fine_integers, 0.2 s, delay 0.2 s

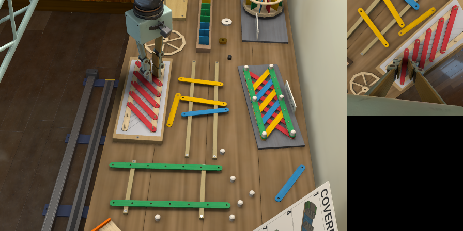R 385 782 45, 1 -1 -100, -76 -65 0, 22. Camera 554 -377 1079, -6 68 -73, 100 8 0
38459,78223,4487,28550,-13039,175,2152

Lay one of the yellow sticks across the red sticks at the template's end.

39742,77572,8288,29030,-11969,183,2151
